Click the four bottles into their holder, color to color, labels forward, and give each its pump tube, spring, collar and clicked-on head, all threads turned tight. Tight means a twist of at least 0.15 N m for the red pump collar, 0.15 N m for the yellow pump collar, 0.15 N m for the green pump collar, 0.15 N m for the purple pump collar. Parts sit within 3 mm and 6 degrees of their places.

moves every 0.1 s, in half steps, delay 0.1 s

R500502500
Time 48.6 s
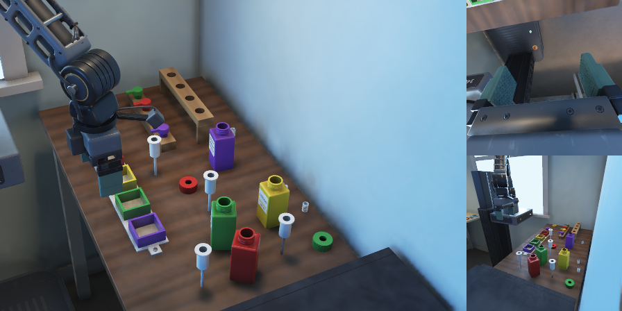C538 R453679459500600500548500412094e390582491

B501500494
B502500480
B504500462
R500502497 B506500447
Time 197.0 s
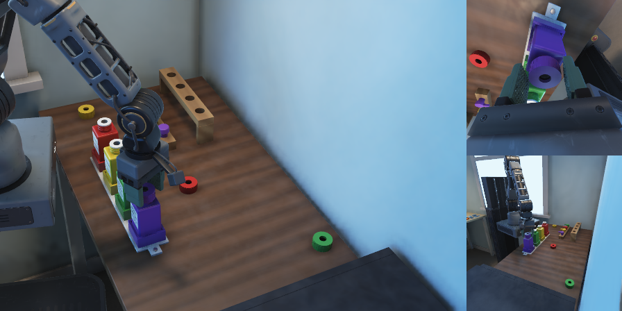C538 R468713486500600500452500412051e410603499

R500502500500394500500
R500502500500394500500
R500502500500394500500
R500502500500394500500
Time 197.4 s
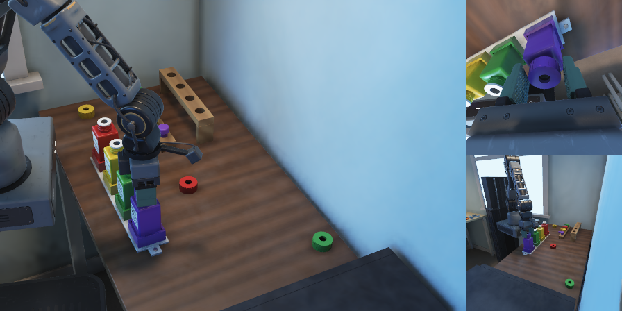C538 R468713486500600500530500405051e410603499

R501502498497394500500
R501502498497394500500
R500502500500396500500
R500502500500394500500
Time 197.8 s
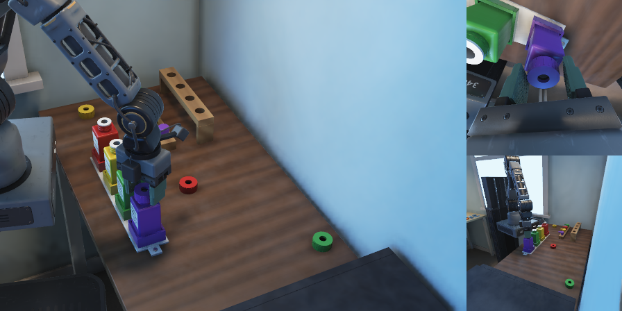C538 R468713485500600500594500466051e410603499

R500502500500394500500
R500502500500394500500
R500502500500396500500
R500502500500396500485
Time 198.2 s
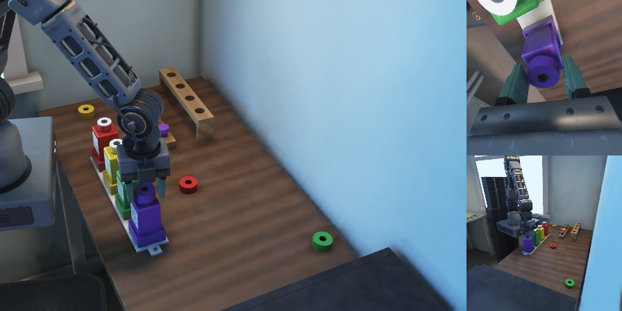C538 R468713485500600500594500535051e410603499

R500502500499412502500
R500502500500434500500
R500504500500462500500
hold
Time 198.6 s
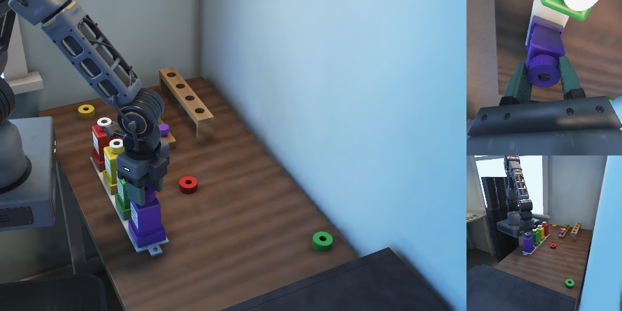C538 R468713485500600500552500586042e410603499

hold
hold
hold
R502504501500528500500
R502504501500558500500
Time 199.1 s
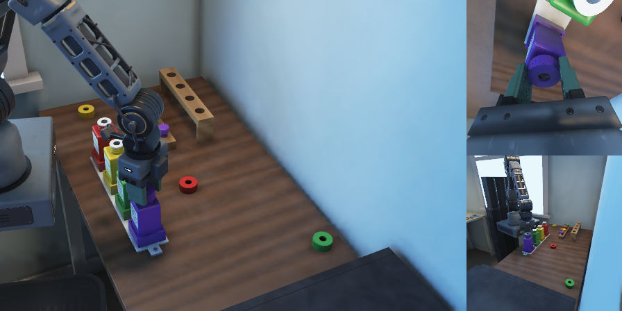C538 R468713485500600500547500588041e410603499

R502504501501582498500
R502504501501598498500
R502504501500606500500
R502504501500608500500
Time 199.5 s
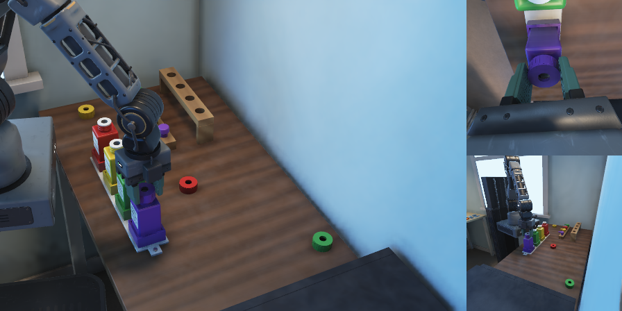C538 R468713485500600500587500549041e410603499

R502504501501608498500
R502504501501608498500
R503504503500608500500
R503504503498608499500
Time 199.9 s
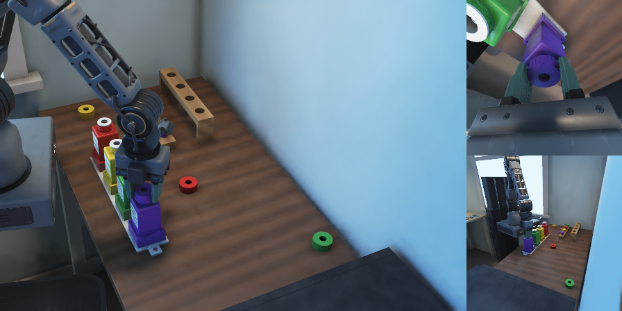C538 R467713485499600500596501471041e410603499

R503504503500608497500
R504504501500608497500
R504504501500608497500
R504504501500606497500
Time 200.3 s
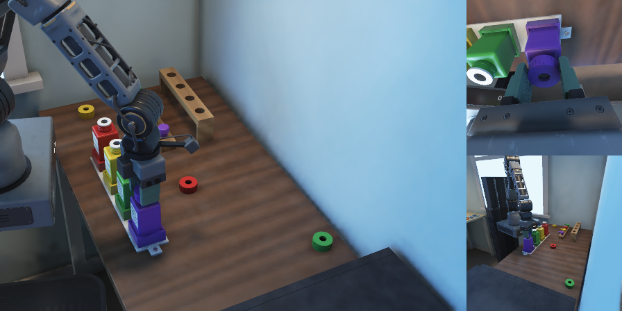C538 R467713485499600500544500410041e410603499

R504504501500606497500
R504504501498608499500
R504504501498608499500
R503504500498606499500
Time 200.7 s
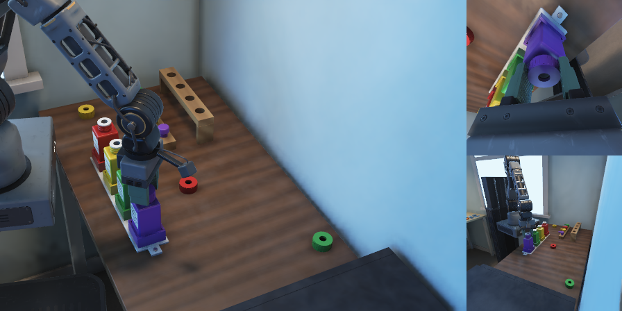C538 R467713486499600500465500406041e410603499

R503504500498606499500
R503504500498608499500
R503504500500608500500
R503504500500606500500
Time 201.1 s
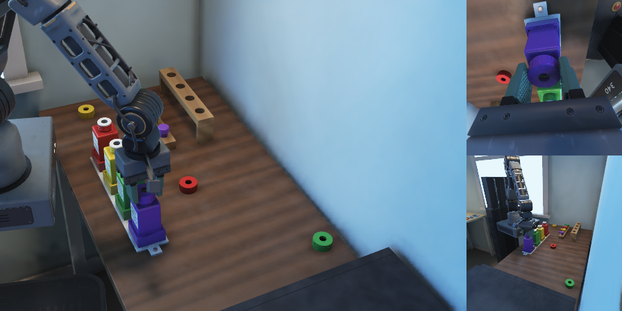C538 R467713486500600500408500460041e410603499

R503504500500606500500
R503504500500606500500
R501504498500608500500
R501504498501606498500
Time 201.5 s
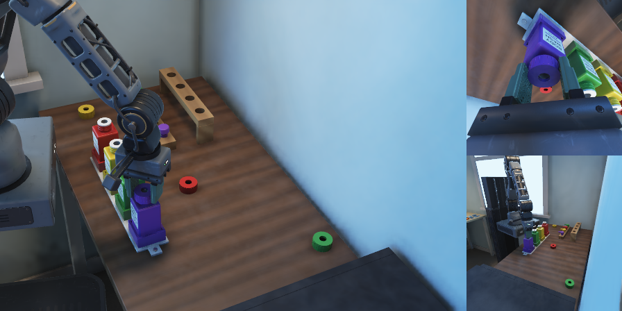C538 R468713486500600500408500539041e410603499

R501504498500608500500
R501504498500604500510
R500504500498588499500
R500504500500564500500
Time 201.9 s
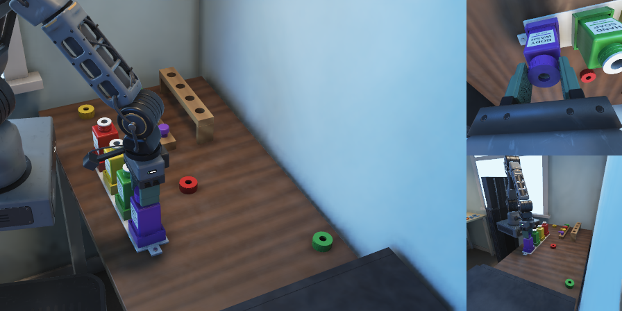C538 R468713486500600500464500593041e410603499

R500504500500512500500
R500504500498460499500
R500502500500426500500
R500500500500408500500
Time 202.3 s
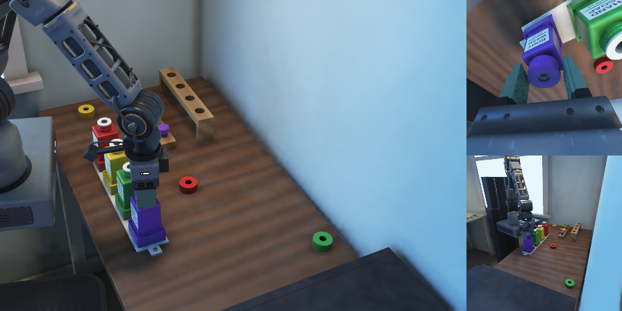C538 R468714485500600500475500597051e410603499

R500502500500398500500
R500502500500398500500
R500502500500398500500
R500502500500402500500
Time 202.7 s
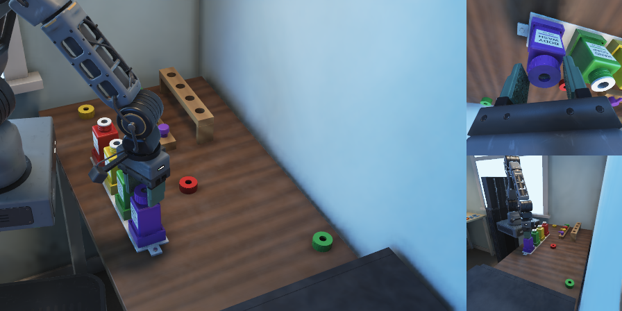C538 R468714485500600500416500554051e410603499

R500502500499400502500
R500502500499398502500
R500504500500400500500
R500504500500398500500
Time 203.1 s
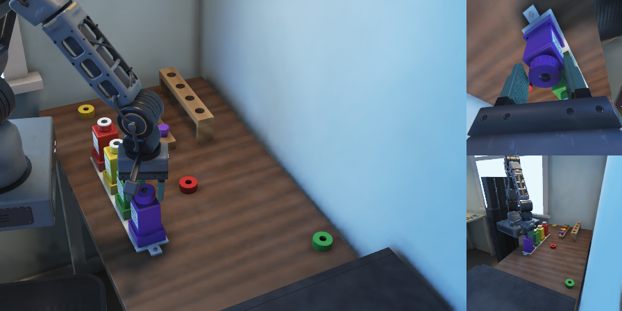C538 R468713486500600500402500481051e410603499

R500502500500398500500
R500502500500402500485
R500502500500418500500
R500502500500436500500
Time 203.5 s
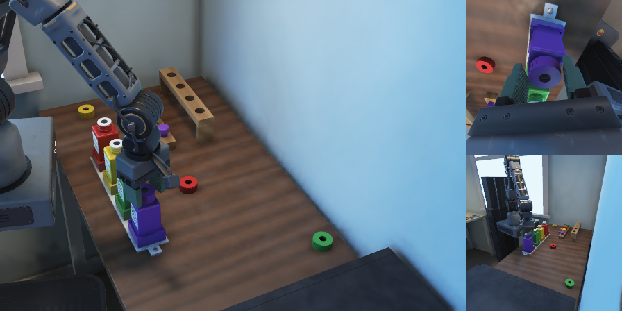C538 R468714486500600500442500418051e410603499

R500502500500464500500
hold
R502502501500498500500
hold
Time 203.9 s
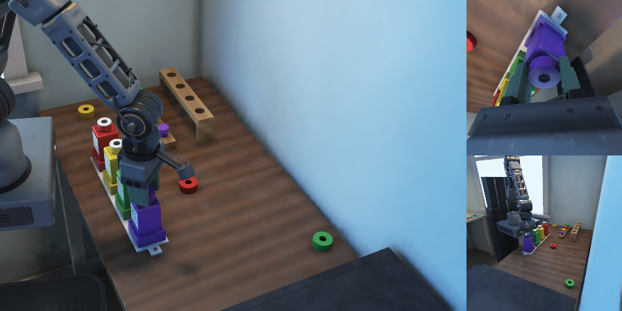C538 R468714485500600500470500405041e410603499

hold
hold
R502502501500528500500
R502502501500558500500
R502502501500580500500
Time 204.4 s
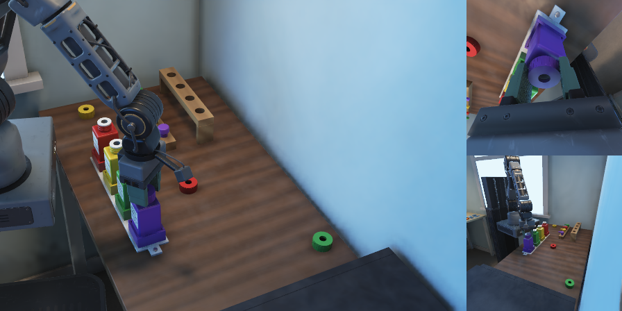C538 R468714485500600500457500410041e410603499

R502502501500598500500
R502502501500606500500
R502502501500606500500
R502502501500608500500
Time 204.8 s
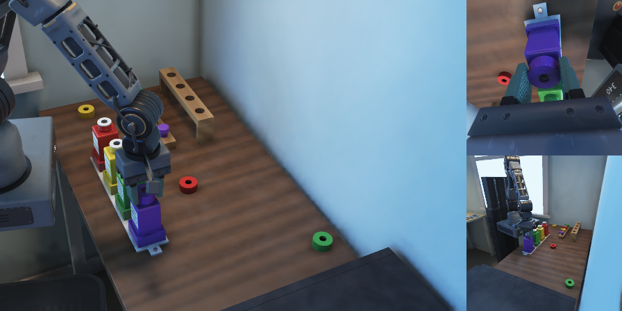C538 R468714485500600500408500462041e410603499

R502502501501606498500
R502502501501604498500
R502502501501604498500
R502502501501606498500
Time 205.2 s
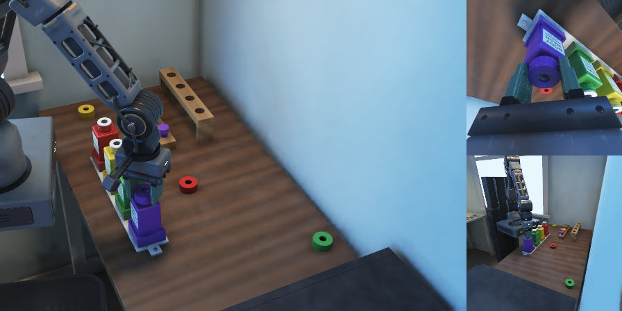C538 R467714485500600500408500539041e410603499

R502502501501604498500
R504502501500588500500
R504502501500570500500
R503502500501540498500
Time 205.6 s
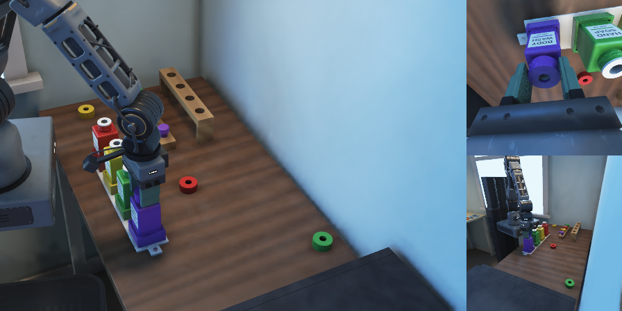C538 R467714485499600500455500589042e411603499

hold
R500502500498506499500
hold
hold
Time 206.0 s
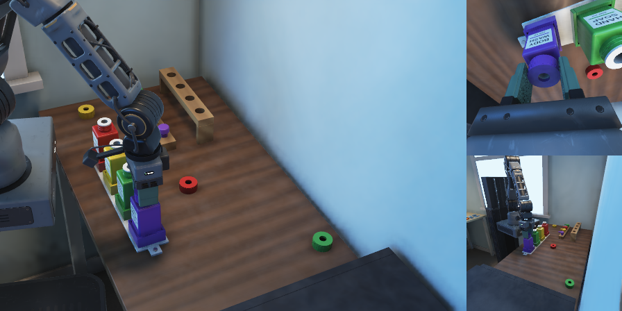C538 R468714486500600500466500594041e411603499

R500502500500500500515
hold
hold
hold
hold
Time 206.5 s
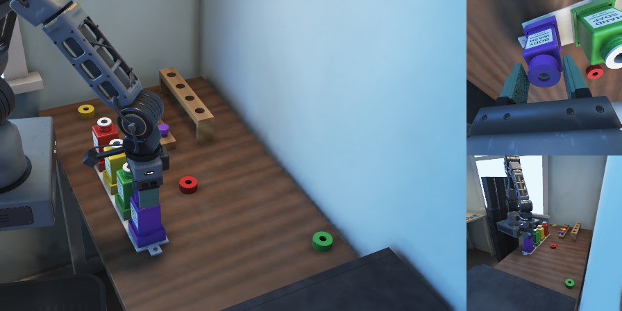C538 R468714486500600500466500594056e411603499

hold
R500486500
R503470500500498500504
R517460498499486502500
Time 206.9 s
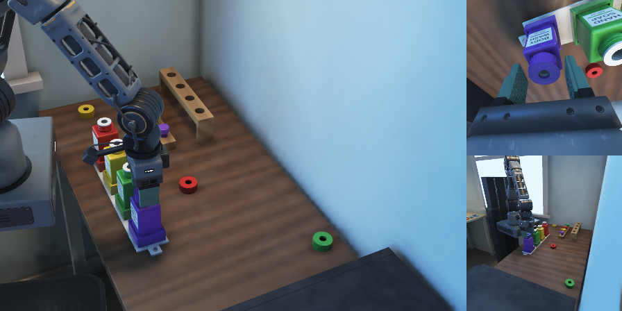C538 R468711486500600500466500594056e410603499

R534462497499470502500
R564476496497450503500
R587494492496434505500
R597512492496428505500
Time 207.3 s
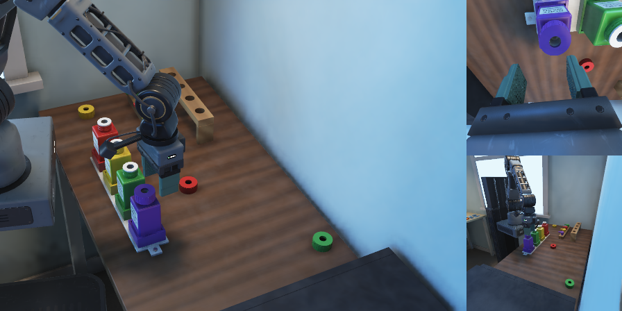C538 R478704485498600498440501580060e411603499

R600518492497428503500
R599518491496428502500
R600518492496426502500
R600520492494428501500
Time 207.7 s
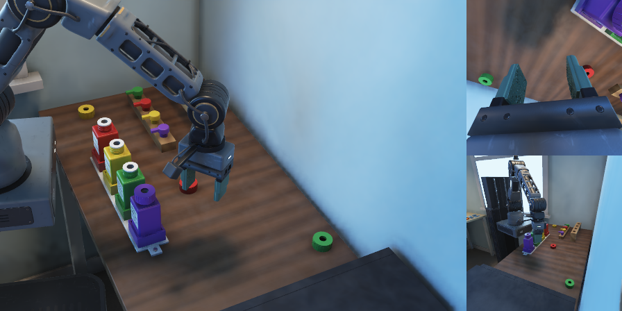C538 R500708483497600494407500536060e428612497

R600520492494428501500
R600522492496428499500
R600526492494428498500
R597534492495428496500
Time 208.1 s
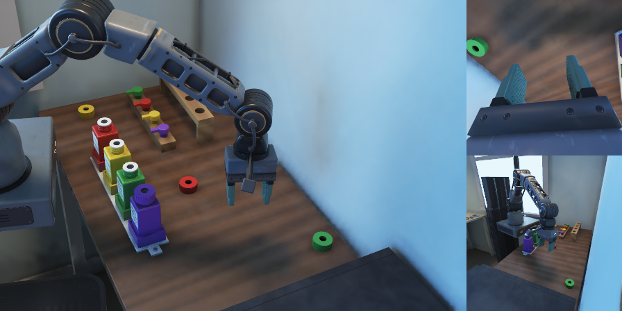C538 R522712482501600491402499481060e443626497

R593542494495428496500
R583556494495428496500
R570564494495430496500
R548562496497444495500
